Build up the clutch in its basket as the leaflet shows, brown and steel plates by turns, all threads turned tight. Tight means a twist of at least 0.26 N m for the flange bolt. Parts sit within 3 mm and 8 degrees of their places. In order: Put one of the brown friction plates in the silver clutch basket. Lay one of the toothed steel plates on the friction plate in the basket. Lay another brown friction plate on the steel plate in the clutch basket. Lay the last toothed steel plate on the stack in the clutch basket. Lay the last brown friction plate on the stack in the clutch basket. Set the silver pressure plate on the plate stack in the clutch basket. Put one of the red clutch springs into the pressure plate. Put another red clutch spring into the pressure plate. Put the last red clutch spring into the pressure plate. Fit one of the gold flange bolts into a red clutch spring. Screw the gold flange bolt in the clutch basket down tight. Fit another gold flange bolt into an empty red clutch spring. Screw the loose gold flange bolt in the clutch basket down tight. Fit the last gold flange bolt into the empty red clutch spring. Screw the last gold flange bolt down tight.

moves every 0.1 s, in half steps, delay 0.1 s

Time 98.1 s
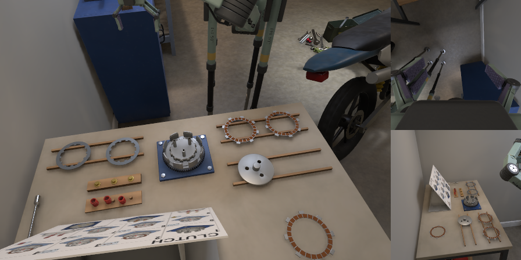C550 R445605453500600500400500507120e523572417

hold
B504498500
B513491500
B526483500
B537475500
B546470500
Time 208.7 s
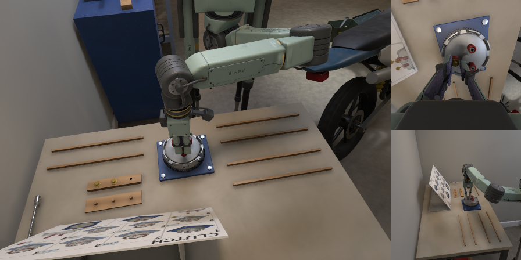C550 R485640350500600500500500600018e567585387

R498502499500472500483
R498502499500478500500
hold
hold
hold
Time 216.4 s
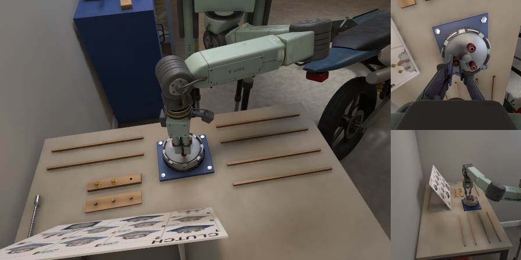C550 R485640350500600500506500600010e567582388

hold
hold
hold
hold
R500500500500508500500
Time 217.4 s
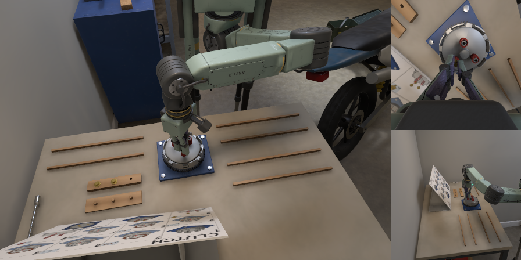C550 R485640350500600500565500576006e568590385

R503500499500618500500
R503500499500616500500
R500500500500614500500e499506497
R500500500501618498500
R500500500500616500500e502500501
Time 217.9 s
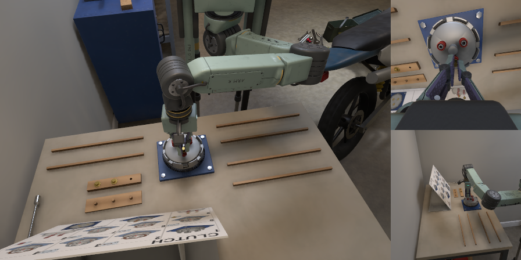C550 R485640350500600500599500490006e568596383

R501500498500618500500e499496502
R500500500500614500500
R500500500501616498500e500498500
R500500500501610498500e498498499
R500500500500568500500
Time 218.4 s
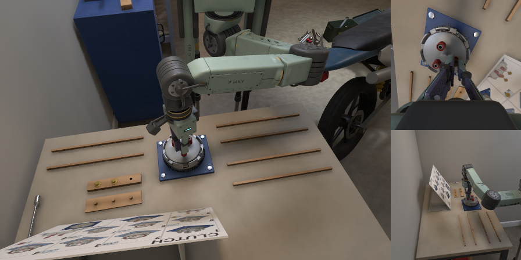C550 R485640350500600500539500408006e568596383

R502500501500526500500
hold
hold
R502506501501504498500
R502512501501508498500
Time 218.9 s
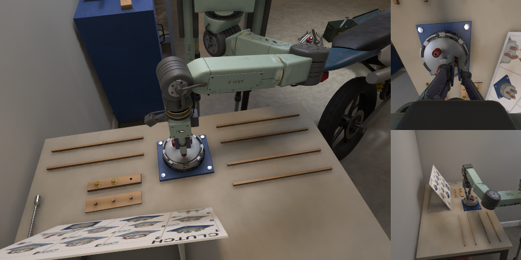C550 R485640350500600500509500400006e568596382

R502518501500508500500
R502522501501508498500
R502526501501506498500
R502528501503504499500
R502528501503502499500
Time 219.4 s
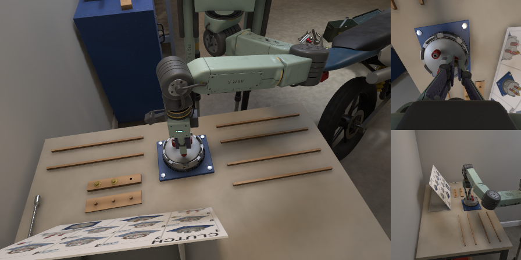C550 R485640350499600499502499400006e568597382

hold
hold
R502532501
R502536501502506497500
R500536500502544497500e502516497
R500536500504584498500e503500502
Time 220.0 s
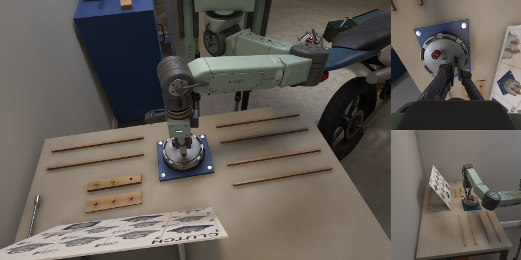C550 R485640350499600499499499400006e568598382

R500536500504602498500e503508499
R500536500503604499500e502528494
R500536500501610498500e506516499
R500536500501602498500e504508501
R500536500502564497500e501508498
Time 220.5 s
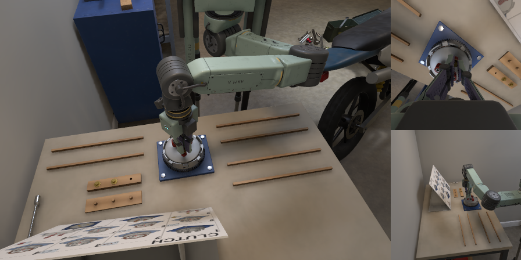C550 R484640350499600499422499437006e567597382

R500536500504526498500
hold
hold
R500524500
R502514501503502499500
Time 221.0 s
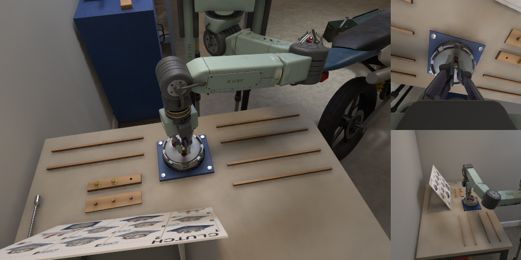C550 R484641350500600499408499461006e567596382

R502506501
R500500500
R500498500
R500498500500500500513
hold
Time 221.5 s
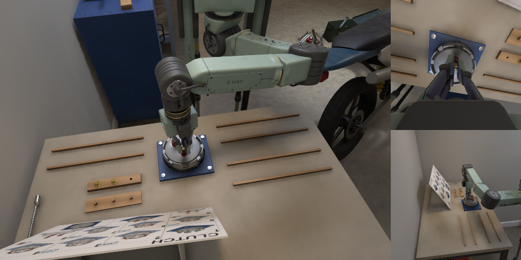C550 R484641350500600500408500461006e567596382

hold
hold
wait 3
R500500500
R500498500
hold
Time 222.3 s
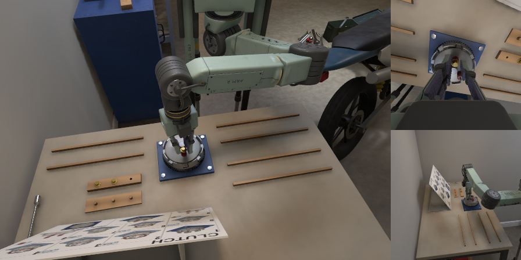C550 R484640350500600500408500461020e567596382

hold
hold
R491488496500498500500
R478480493500490500500
R454486486500466500500
R436500482500442500500
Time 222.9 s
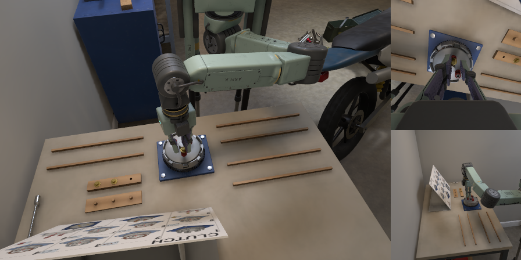C550 R482638349500600500409500459020e565594381

R429510480500432500500
R436514482500428500500
R440514482500426500500
R444514483497428501500
R443514484497426501500
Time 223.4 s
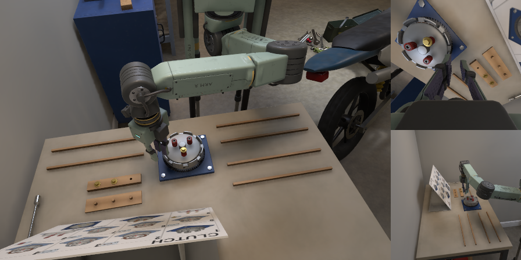C550 R466639344500600501448501414020e549589376

R443512484497426501500
R444512483499428502500
R444514483500428500500
R442514483500426500500
R437514483499426502500
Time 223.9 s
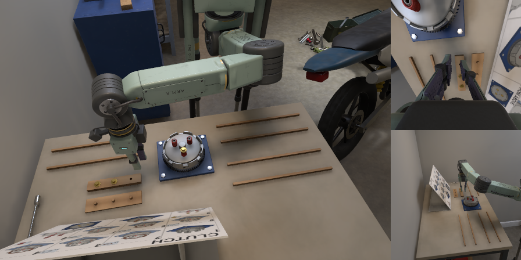C550 R451643340500600501512501401020e535587373

R434516480497428501500
R434522480497434501500
R443526484499452502500
R464528489500476500500
R484520495500492500500
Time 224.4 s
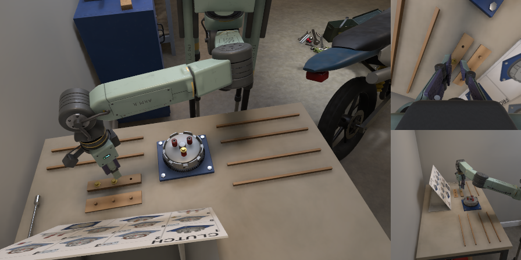C550 R433649335500600501567501426020e515589371

hold
R500504500
hold
hold
hold
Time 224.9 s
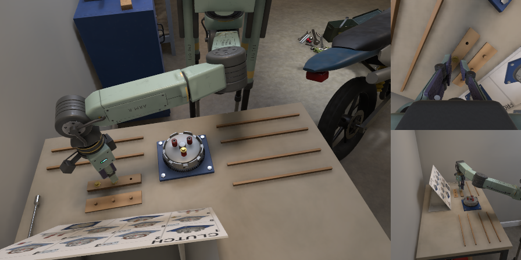C550 R432651334500600501569500427020e515590370

hold
R498514499500508500500
R497528498500516500500
R497532498500514500500
R498526499
R500516500
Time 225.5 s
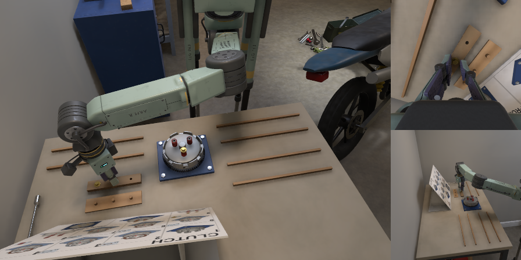C550 R432655334500600501563500422020e515592370

hold
hold
R500498500500500500481
hold
hold
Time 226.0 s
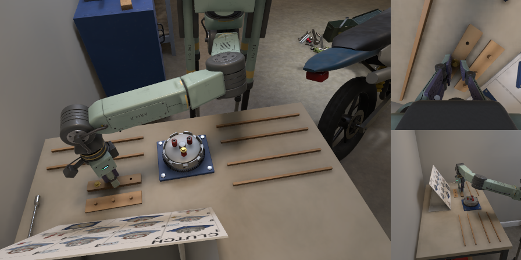C550 R432657334500600500562500422017e515593369

hold
hold
hold
hold
hold
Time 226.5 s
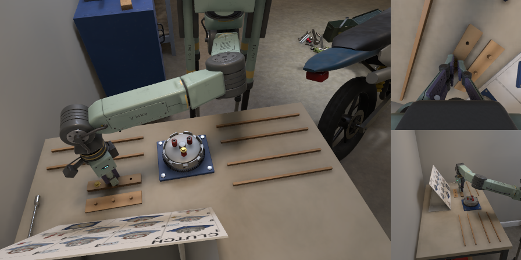C550 R432657334500600500562500422007e515593369

hold
hold
R500486500
R502466501500496500500
R503438502500474500500
R508420505500450500500
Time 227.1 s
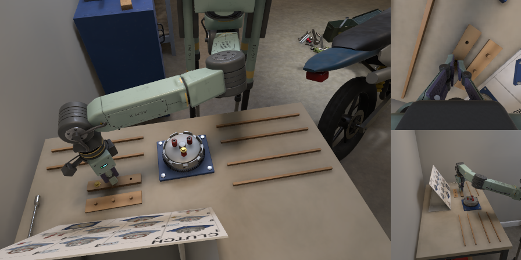C550 R432654334500600500563500422006e515592370

R519410510500430500500e517466511
R535414516500420500500e532472509
R552436522501414498500e551482507
R562460529501416498500e563484510
R568482531501416498500e574498508
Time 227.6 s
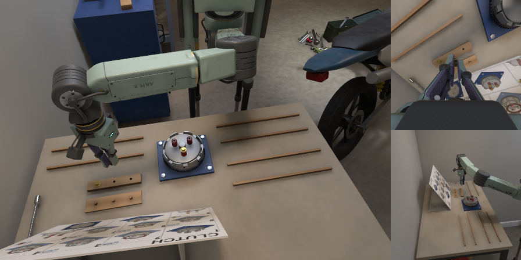C550 R439633338499600500597500474006e522583373

R573494534501414498500e578504508
R573500534503416499500e578512508
R571502535503416499500e574500518
R573502534503416499500e574496522
R575500535501416498500e576504523
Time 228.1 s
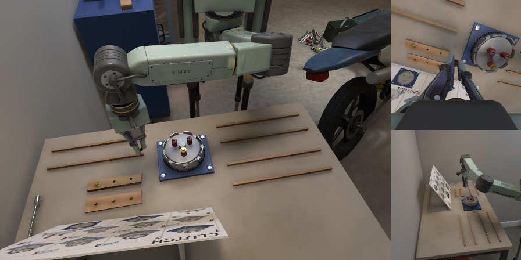C550 R459631347500600500583500556006e546582377

R578500537500414500500e579498533
R583502541503414499500
R588504541503420499500
R588508541503428499500
R566516531503454499500
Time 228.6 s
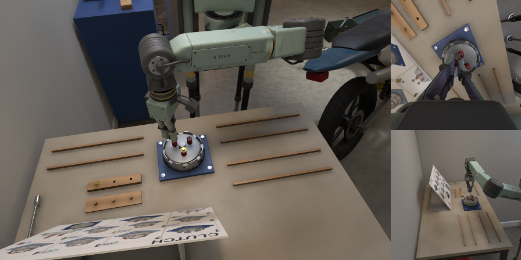C550 R479631356500600499528501596006e564579387

R540522519501478498500
R519518508500492500500
R506510502500498500500
R500502500
hold
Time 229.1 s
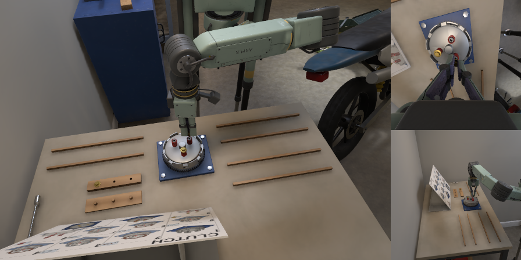C550 R489634361500600500506500600006e573578395

hold
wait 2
R500508500
R499516502500498500500
R499518502
R500514500
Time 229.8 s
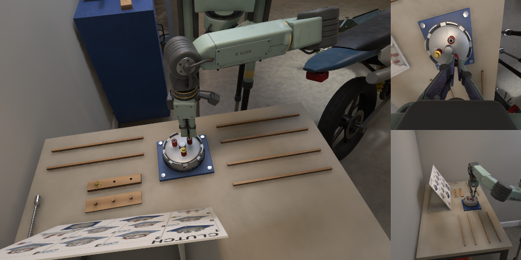C550 R489636361500600500505500600006e573579394

R500512500
R500512500
hold
hold
hold
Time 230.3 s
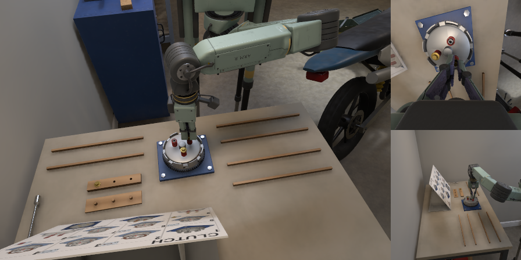C550 R489639361500600500505500600006e573580394

R502502501500548500500e506532487
R502504501500598500500
R503504499502618501500
R501504498500622500500
R501504498500620500500
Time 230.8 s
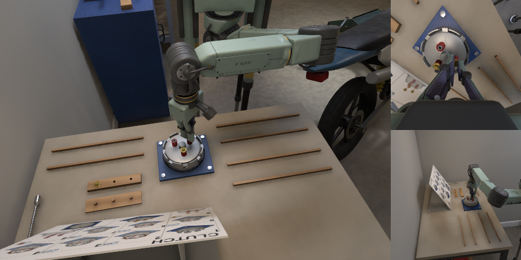C550 R489639361500600500565500576006e574588391

R501504498500624500500
R501504498500624500500e500520493
R501504498500622500500e499508497
R501504498500620500500e499496502
R501504498501624498500e497500498
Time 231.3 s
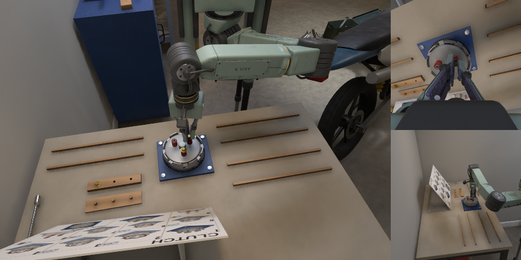C550 R489639361500600500597500475006e574595388

R500504500500622500500e500500500
R498504499500622500500
R498504499500620500500e498500499
R498504499500622500500
R500504500500620500500e499494502
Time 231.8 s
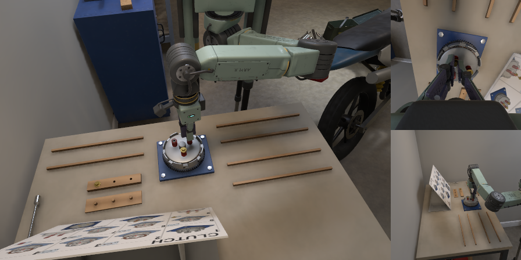C550 R489639360500600500509500400006e574596387

R500504500500622500500e498502499
R500504500500624500500e496490502
R500504500501622498500e497500498
R499504502500620500500e499494502
R499504502500622500500
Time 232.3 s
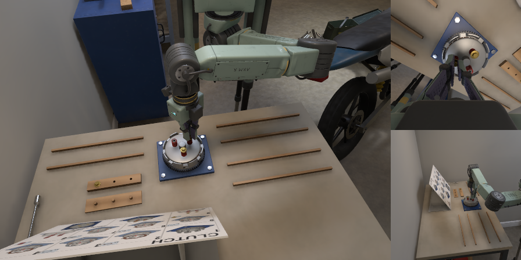C550 R489639361500600500421500438006e574595387

R499504502500620500500e498500499
R499504502500622500500e500500500
R499504502500620500500e499494502
R502504501500616500511e500502500
R500504500500574500500
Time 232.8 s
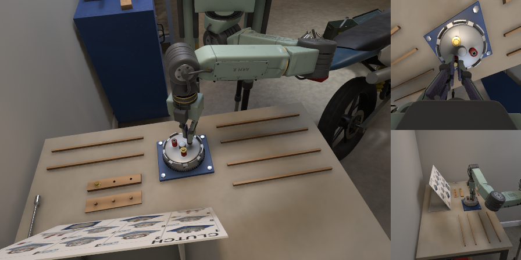C550 R489639361500600500413500550007e574595387

R500504500
R500502500500504500500
R501502498500492500500
R501500498500450500500
R501498498500406500500
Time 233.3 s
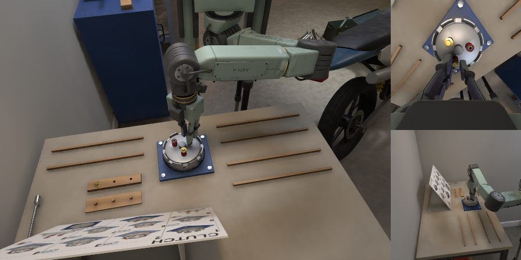C550 R488639361500600500417500556017e573596387

R501498498500382500500
R501496498500378500500
R501498498500380500500e500474512
R501500498500380500500e499490504
R500500500500382500500e500500500
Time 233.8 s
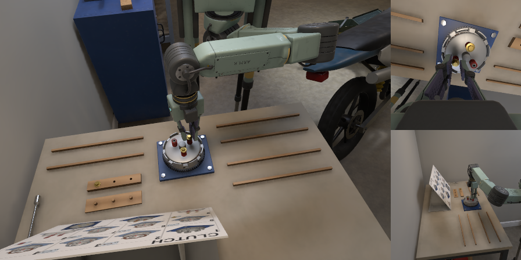C550 R489639361500600500410500456018e573586391

R500500500500378500500e501496503
R500500500500378500500e502500501
R503500499500380500500e503506499
R503500499500380500500e502500501
R502500501500380500500e501496503
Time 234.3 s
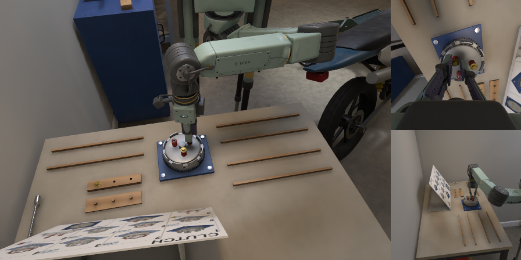C550 R489639360500600500500500400018e574586391

R502500501500378500500e501496503
R502502501500378500500e501506498
R500500500500378500500e500500500
R499500502500380500500e500502500
R501500503500380500500e500504500
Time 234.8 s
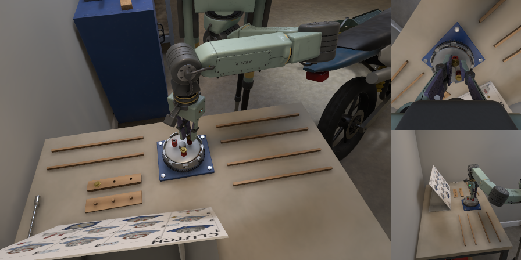C550 R489639361500600500590500456018e574586391

R502500501500382500500e500502500
R500500500500380500500e499494502
R499500502500380500500e497494501
R499500502500380500500e498504496
R499500502500378500500e497496501
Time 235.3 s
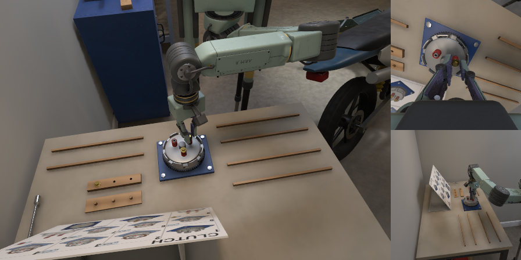C550 R489639361500600500581500559018e574585392

R497500501500378500500
R500500500500386500500e497486505
R500500500500426500500e501508496
R500502500500472500500
R500502500
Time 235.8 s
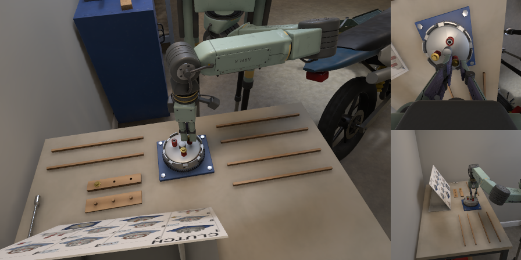C550 R489639361500600500506500600018e574584392

hold
hold
hold
R501502498500490500500
R501502498500480500483
R501502498500484500500
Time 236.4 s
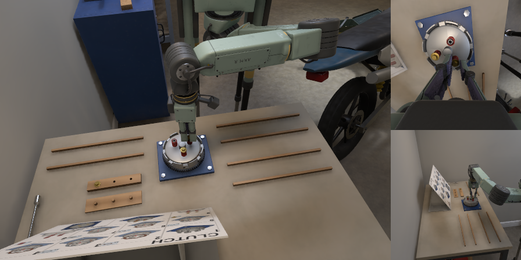C550 R489640361500600500501500600018e574583392

R500502500
hold
hold
hold
hold
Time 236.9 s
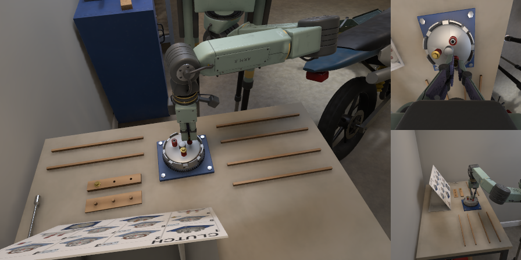C550 R489640361500600500496500600007e574583392

hold
R500500500500506500500
R500500500500546500500
R501500498500588500500
R501500498500608500500e502548479
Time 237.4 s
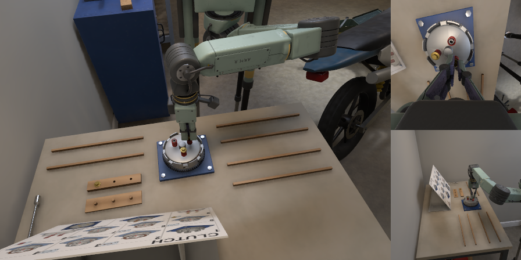C550 R489640361500600500510500600006e574584392

R501500498500612500500
R501500498500612500500
R501500498500612500500e499526490
R501500498500614500500e501512496
R501500498500612500500e500500500
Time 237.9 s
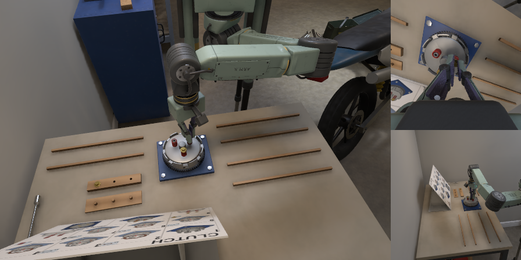C550 R489640361500600500590500544006e574595388

R501500498500612500500e502500501
R501500498500612500500e497504498
R501500498500616500500e502500501
R501500498500614500500e500500500
R501500498500612500500e499494502
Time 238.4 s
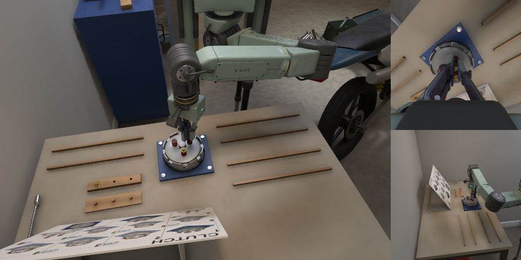C550 R489640361500600500583500445006e574595387

R501500498500612500500
R501502498500614500500e497496501
R500502500500616500500e497494501
R500502500500614500500e498488503
R500502500500612500500
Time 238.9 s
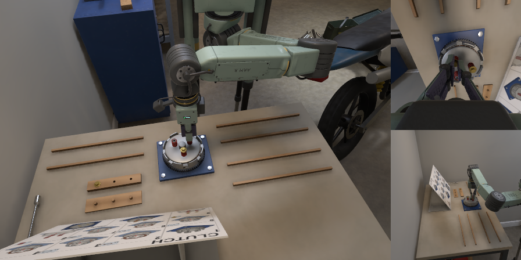C550 R489640360500600500484500401006e574595387

R500502500500612500500e498500499
R500502500500614500500e500498500
R500502500500614500500e499504497
R500502500500614500500e500500500
R500502500500612500500e500500500
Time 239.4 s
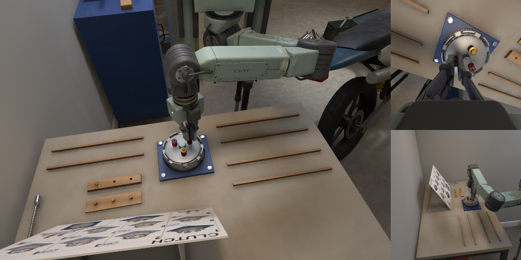C550 R488640361500600500411500454006e573596387

R500502500500614500500e501494503
R500502500500614500500
R500502500500604500511e502492504
R500502500500568500500
R500502500500526500500
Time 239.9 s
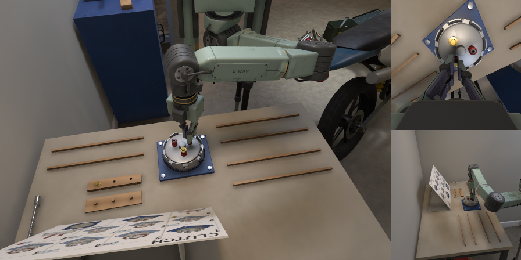C550 R489640361500600500417500556009e574594387

Re501494503
R500502500500492500500
R500498500500450500500
R498494499500406500500
R499496497500384500500
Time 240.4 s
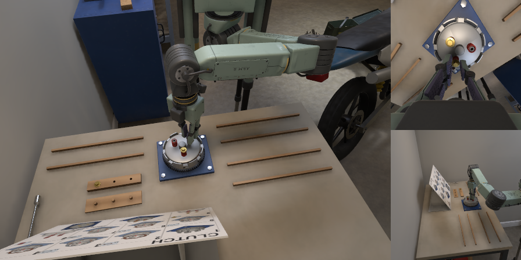C550 R489640361500600500413500549018e574592388

R501498498500378500500e501478510
R501500498500380500500e502486508
R500500500500380500500e502500501
R500500500498378499500e501496503
R500500500498380499500e501504498
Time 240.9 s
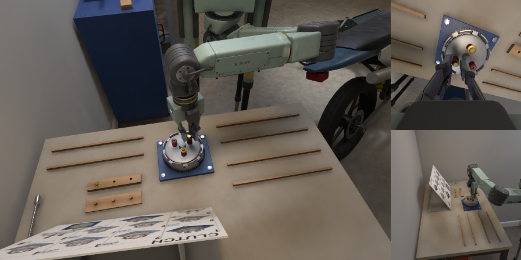C550 R489639360500600501416500445018e573586391

R503500499500378500500e503506499
R501500498500378500500e503504499
R501500498500380500500e501496503
R502500501500380500500e502496504
R502500501500380500500e503504499
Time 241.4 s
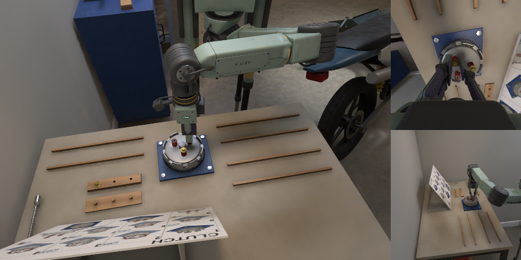C550 R489639360500600500511500401018e574586391

R502500501500378500500e499496502
R499500502500380500500e502500501
R501500503498378499500e501494503
R502500501500378500500e501504498
R500500500500382500500e500502500
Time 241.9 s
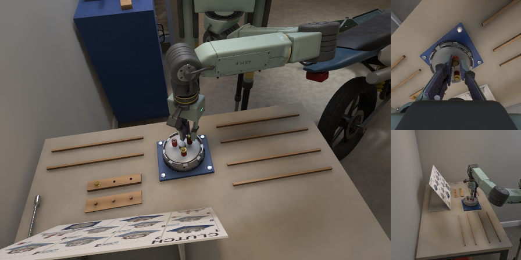C550 R489639361500600500594500466018e574585391

R499500502500380500500e500502500
R499500502500380500500e499504497
R499500502500378500500e500500500
R499500502500378500500e498500499
R500500500500380500500e499496502
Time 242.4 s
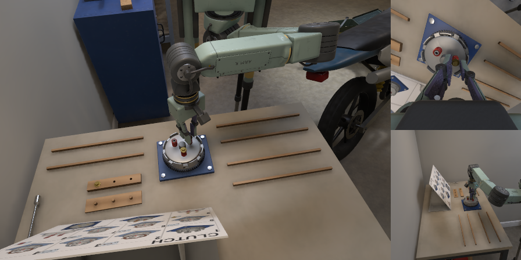C550 R489639361500600500573500568018e574586391

R498500499500388500500
R500502500500426500500
R500500500500474500500
hold
R500500500
